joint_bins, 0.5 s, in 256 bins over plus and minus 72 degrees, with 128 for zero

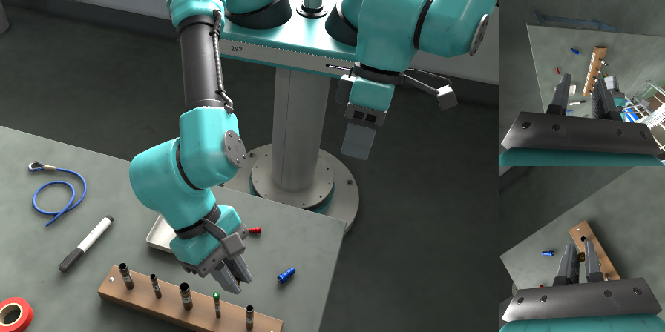R joints -17 72 42 14 48 121, 858 62 150, 26 56 -78, 91 -42 0, 13. L joints -1 29 98 149 -33 106, 656 193 276, 41 -4 -91, 91 -6 41, 34. Camera 1173 179 788, -63 -19 -75, -29 96 0

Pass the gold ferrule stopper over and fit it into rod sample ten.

127 130 124 127 129 130 0 128 128 128 128 128 128 91
